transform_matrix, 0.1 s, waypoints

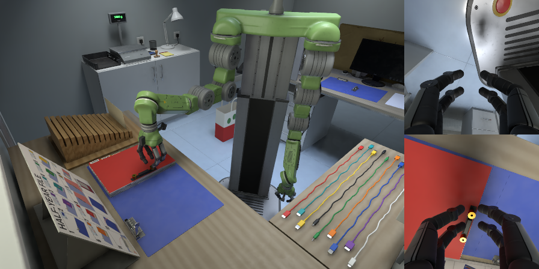R 509 -399 931, 3 -1 -100, 30 95 0, 23, tips 19 -19 146, 18 19 147, -18 20 147, -18 -19 146. L 42 225 405, -33 11 -94, -26 -97 -2, 29, tips 18 23 146, 18 -22 147, -18 -22 147, -18 22 147. Base. Camera 1223 -14 1576, -81 -20 -55, -25 97 1
right matrix: -0.954 0.298 0.030 0.509 0.298 0.955 -0.007 -0.399 -0.030 0.003 -1.000 0.931; gripper: 0.023; thumb: 0.019 -0.019 0.146; index: 0.018 0.019 0.147; middle: -0.018 0.020 0.147; ring: -0.018 -0.019 0.146
left matrix: 0.907 -0.256 -0.335 0.042 -0.233 -0.967 0.107 0.225 -0.351 -0.019 -0.936 0.405; gripper: 0.029; thumb: 0.018 0.023 0.146; index: 0.018 -0.022 0.147; middle: -0.018 -0.022 0.147; ring: -0.018 0.022 0.147
base: 0.000 0.000 0.000

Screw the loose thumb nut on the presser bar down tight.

right matrix: -0.917 -0.399 0.007 0.517 -0.399 0.917 0.005 -0.401 -0.008 0.002 -1.000 0.932; thumb: 0.019 -0.020 0.146; middle: -0.018 0.019 0.146; ring: -0.018 -0.020 0.146
left matrix: 0.904 -0.265 -0.337 0.042 -0.240 -0.964 0.113 0.226 -0.355 -0.022 -0.935 0.405; thumb: 0.018 0.023 0.147; index: 0.018 -0.023 0.147; middle: -0.018 -0.023 0.147; ring: -0.018 0.023 0.147
base: 0.000 0.001 0.000
